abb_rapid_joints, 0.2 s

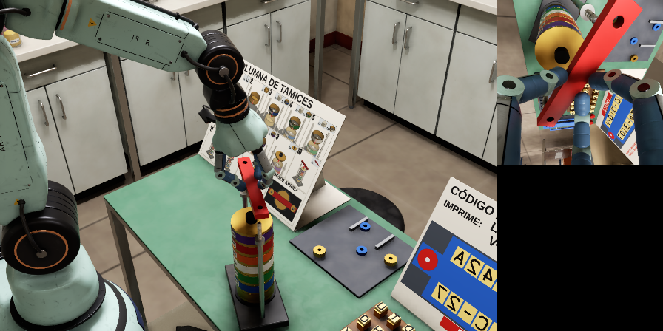R joints 20 -10 125 0 49 5, 342 -125 304, 19 -9 -98, 88 -42 21, 22, tips 0 -23 146, 14 11 144, -13 11 144. Torso joints 321. Base. Camera -131 -763 922, 47 65 -59, 79 -61 -4
MoveAbsJ [19.9,-9.7,125.2,0.4,48.9,5.4], vmax, fine, tool0;
g_MoveTo 22.4;
Set_thumb [0.0,-23.1,146.0];
Set_index [13.7,10.9,144.2];
Set_middle [-13.3,10.6,144.0];
Set_torso [321.3];
Set_base [0.0,0.0,0.0];

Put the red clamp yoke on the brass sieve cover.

MoveAbsJ [21.2,-11.1,128.4,0.8,45.3,3.4], vmax, fine, tool0;
g_MoveTo 7.7;
Set_thumb [0.0,-15.6,143.2];
Set_index [11.1,6.6,142.2];
Set_middle [-10.3,5.5,141.9];
Set_base [-0.1,0.1,0.0];
